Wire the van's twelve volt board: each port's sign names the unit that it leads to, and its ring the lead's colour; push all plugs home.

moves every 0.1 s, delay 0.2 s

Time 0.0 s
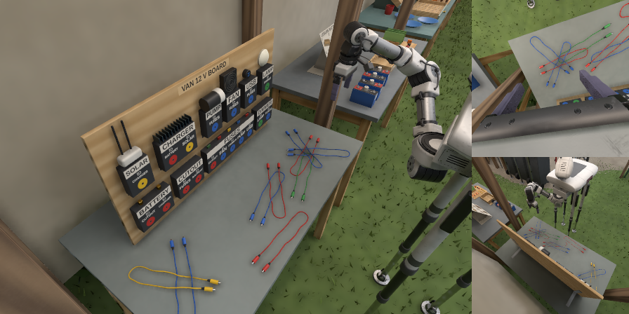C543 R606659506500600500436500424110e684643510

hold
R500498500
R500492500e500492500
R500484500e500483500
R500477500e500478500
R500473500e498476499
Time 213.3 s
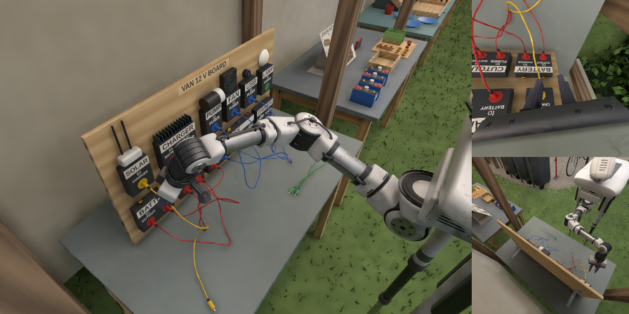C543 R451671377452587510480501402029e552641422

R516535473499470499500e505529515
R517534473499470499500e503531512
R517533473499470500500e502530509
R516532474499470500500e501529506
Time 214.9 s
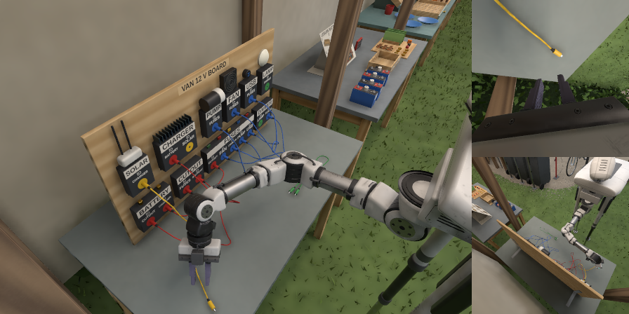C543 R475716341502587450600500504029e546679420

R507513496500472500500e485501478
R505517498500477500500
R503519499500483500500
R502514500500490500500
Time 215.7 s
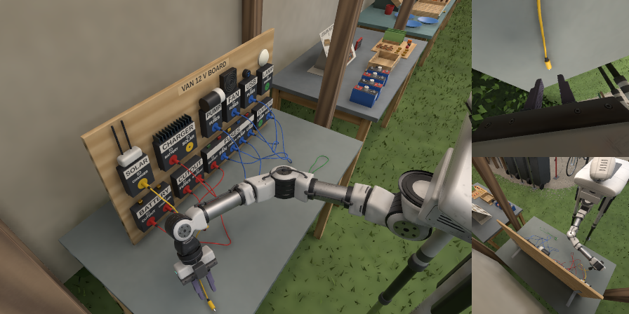C543 R479726339529586459582500557029e539682409

hold
R501511498
R503522495
R503526494500501500500
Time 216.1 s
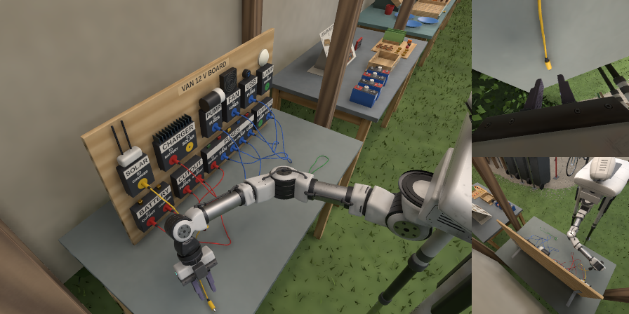C543 R479728339529586459582500557029e539683408

R502523495e503510500
R502519497e502507500
R501515498500500501471e502507500
R500509500e501504500
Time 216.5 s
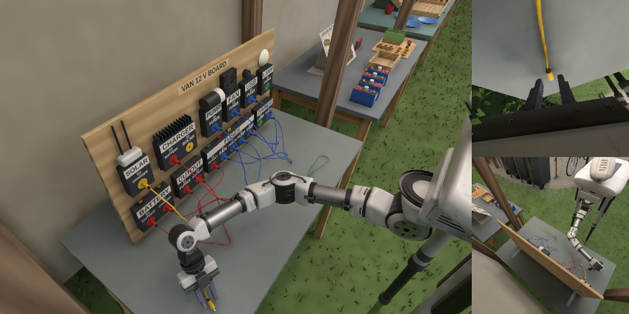C543 R480738336528586458583500556029e540688408

R500503500
hold
hold
hold
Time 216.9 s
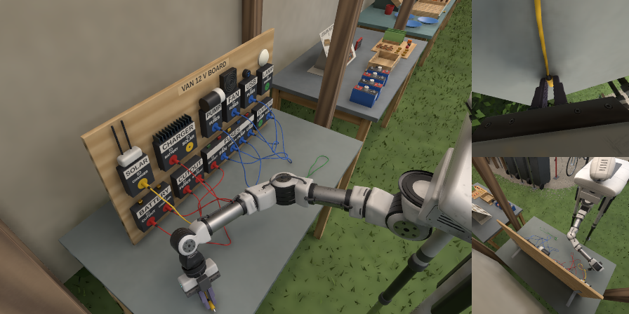C543 R480740336528587459583500556011e541689408

R500497500
R501486499500503500500
R503472499500507500500
R514460496500513500500e510487522
R527454494500517500500e517484532
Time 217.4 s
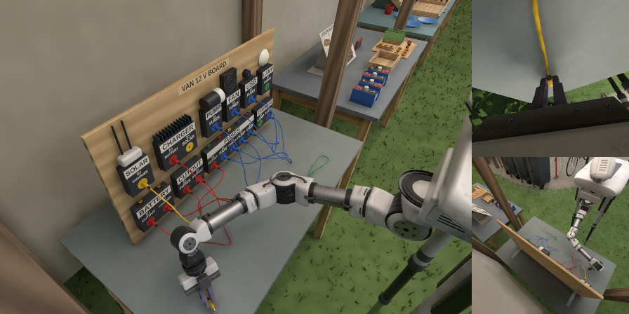C543 R481734336526587457586500552011e541687410

R536455496500521500500e523486537
R537458500499525499500e527486538
R528464511499528499500
R516469522500530499500
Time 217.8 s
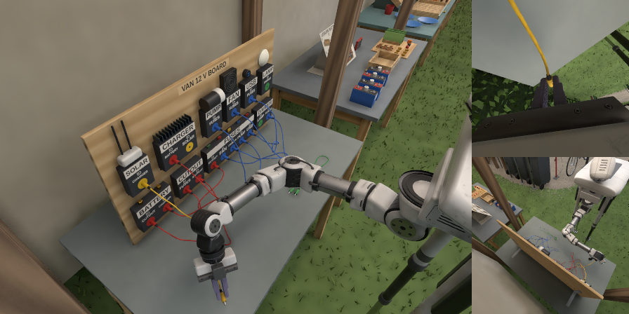C543 R494715334511587451597501523011e551681425

R505473530500530499500
R500476535500530500500
R496478538500530500500e533483526
R495478539500531500500e532481523
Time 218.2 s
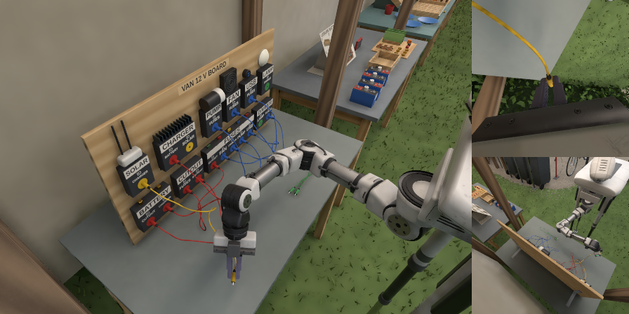C543 R498703346489587451598500479011e564675438

R493479541500531500500e531482520
R492481542500530500500e528484516
R490481544500530500500e526480513
R490481545500530500500
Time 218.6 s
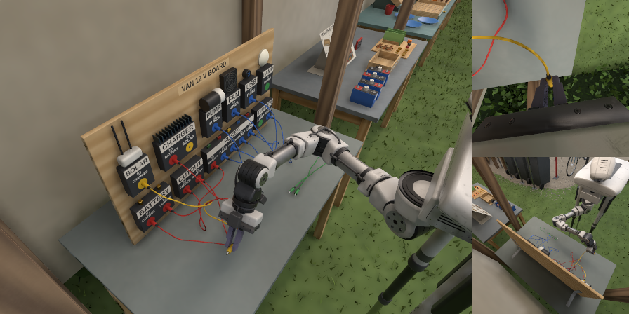C543 R495694364469586461578500438011e577667446

R490480546500530500500
R490482546500531500500
R489482546501531500500e515476503
R490482546501531500500e514475502
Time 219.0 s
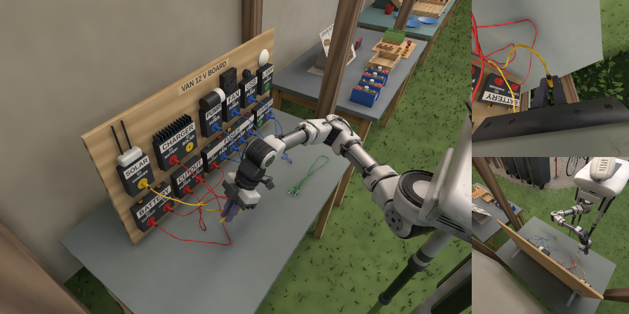C543 R491686384455586478543500410011e587659450

R491482546500530500500e511477500
R491482547500530501500e508478498
R491481547501531501500e504477496
R492482547501531500500e501478495
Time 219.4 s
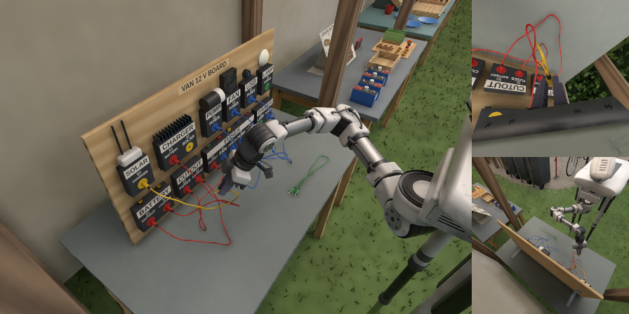C543 R488678404450586500499500400011e591649450

R488485545500530500500e495480493
R484490543500528500500e488484491
R479496536501524500500e483489490
R478501527501518500500e480494490
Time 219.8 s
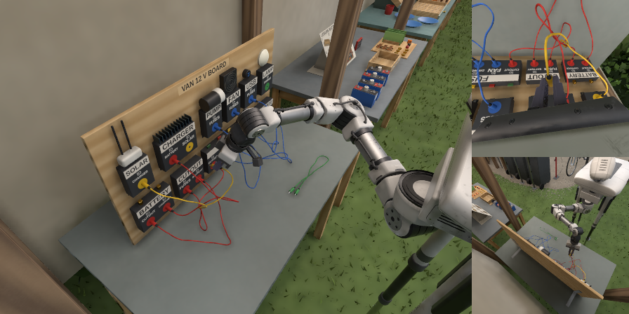C543 R483672423455587522456500410011e589641447

R484503516500511501500e485498493
R492502507500505501500
hold
hold
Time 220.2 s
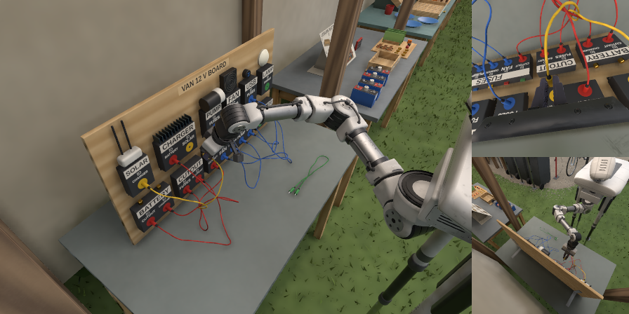C543 R476672432459586530440500420011e583639444

hold
R493500505500500499500
R486499511
R482500512
R483500512
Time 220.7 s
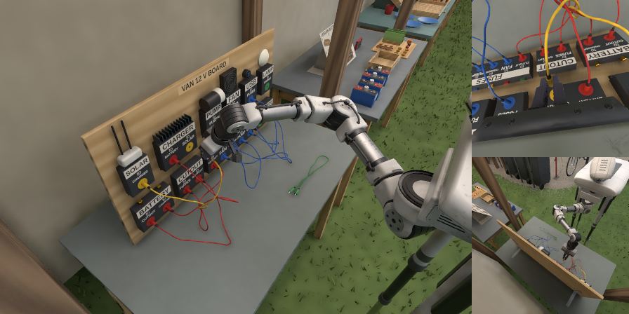C543 R474672433460587530440500420011e581640443

R487499509
R490500508
R492500506
R493500505e496498497
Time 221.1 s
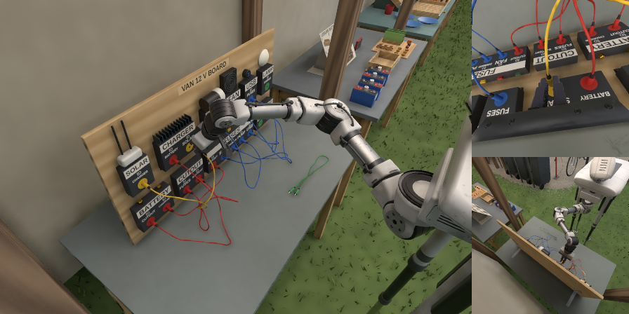C543 R468672438460587530440500420011e576641441

R494500504
R494500504
R493500505
R492501506
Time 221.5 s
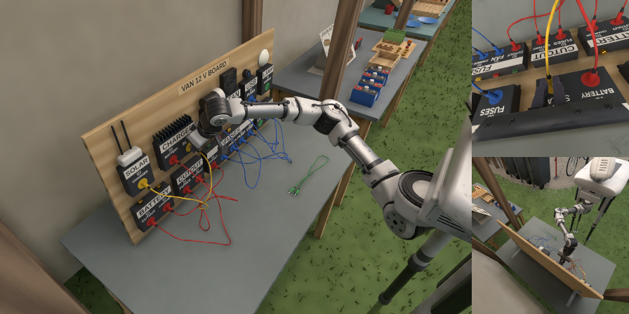C543 R465672440460587530440500420011e574641440

R491501507
R490501508
hold
R493501506
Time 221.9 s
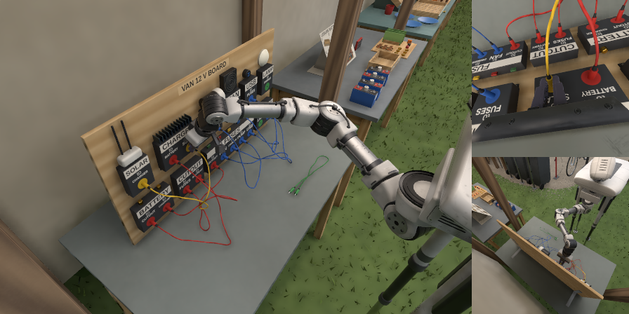C543 R464672441462587530440501420011e572642439

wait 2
R496501503500500501500
R499500500500500500518
hold
R499500500
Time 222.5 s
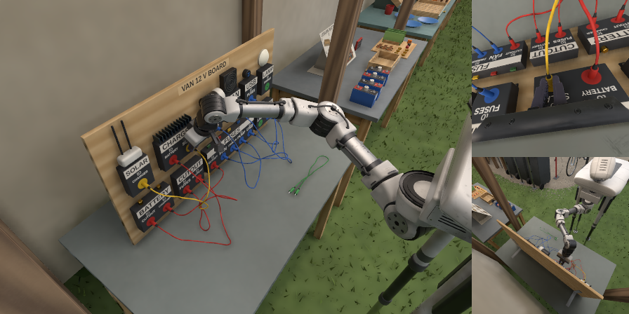C543 R463672441463588529440501420011e572641438

R499500500
hold
R500500500500500500500
R502498499
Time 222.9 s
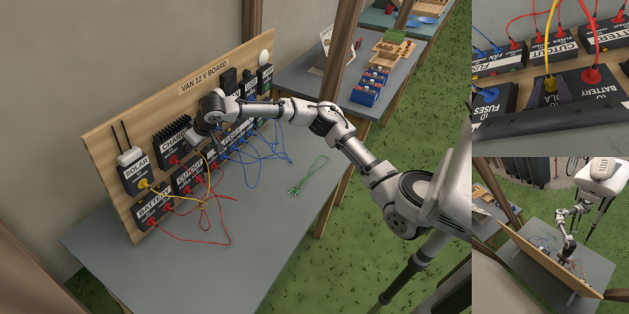C543 R463672441462588529440501420029e572641439

R509489493
R518479487e513485502
R525471483e517480502
R530470483500498500500e521483505
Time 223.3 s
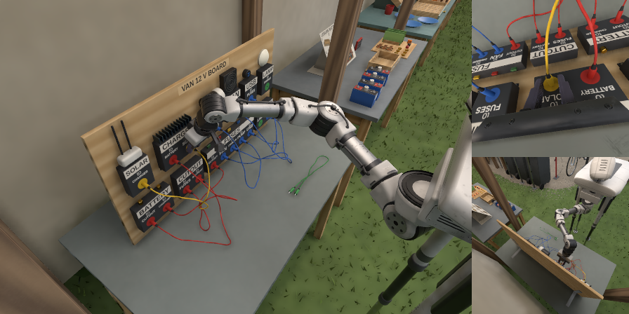C543 R466669439462588529440501420029e574639439

R540483490500491500500e535494515
R549500500500483500500e551508525
R555515509499478500500
R555523514499475500500
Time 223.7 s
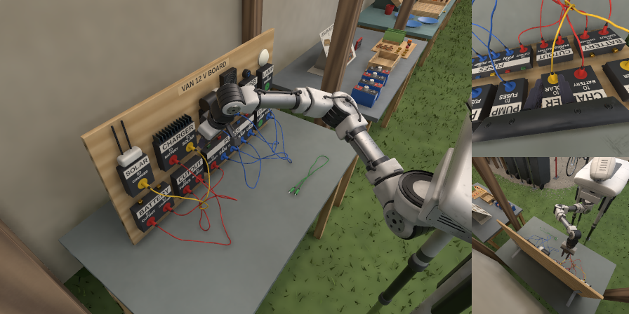C543 R480660433459587526447501415029e590636445

R555529515500474499500
R554531515500474499500e560542514
R553534514499475500500e560546508
R552537514499476500500e556548502
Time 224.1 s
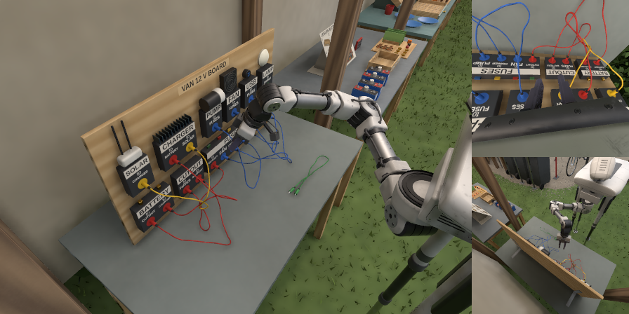C543 R504669438453587510481501402029e617652454

R550540513499476499500
R548542513499477499500
R546543512499479500500e542543487
R546544512499479500500e541540483
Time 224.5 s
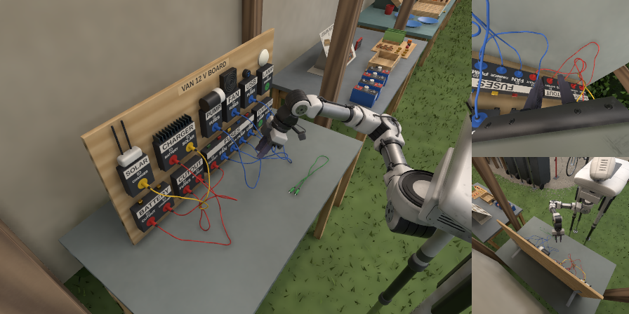C543 R526685444452587492516500401029e639673452

R545545512500479500500e535536481
R544545511500480499500
R542546511500480499500
R539545510500480500500
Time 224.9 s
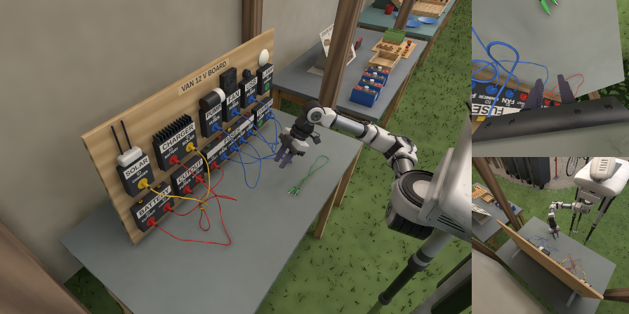C543 R546704448455587478545500411029e655690444

R528539507500482500500e513519486
R516531503500486499500
R507520501500491499500
R503510501500495500500
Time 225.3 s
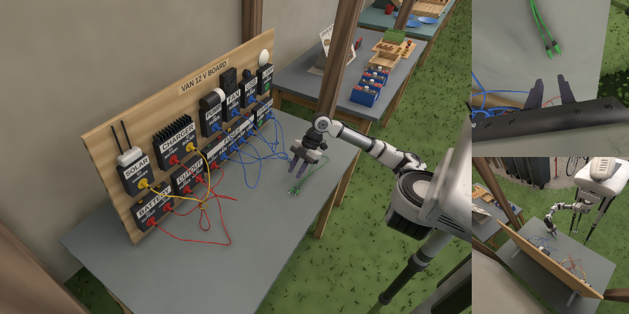C543 R560722452463587466568500426029e660699438

hold
hold
hold
R496511499500501500494
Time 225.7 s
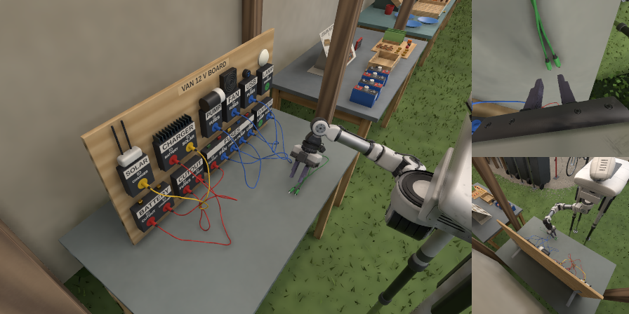C543 R561726452465587464572500431029e660700437

R492522498
R492526498
R494524499e497508498
R496520499
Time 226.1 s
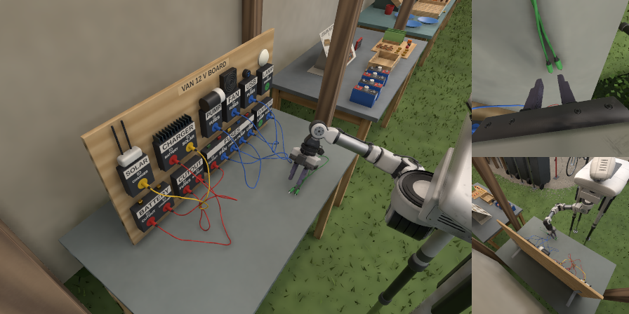C543 R559732451465586464572500430023e659704436

R498515498500500500477
R499509499
hold
hold
